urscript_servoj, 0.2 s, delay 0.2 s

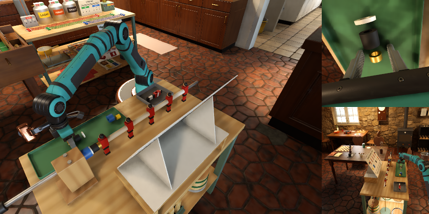R joints 16 30 74 0 76 28, 908 -246 18, 0 0 -100, 70 71 0, 47. Base. Camera 1393 177 672, -75 -2 -66, -2 100 0
servoj([0.2836, 0.5208, 1.2889, 0.0021, 1.3273, 0.4922])
rq_move(145)
set_base([0.000, 0.000, 0.0000])

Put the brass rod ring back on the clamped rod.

servoj([0.2838, 0.5219, 1.2883, 0.0028, 1.3281, 0.5006])
rq_move(226)
set_base([0.000, 0.000, 0.0002])
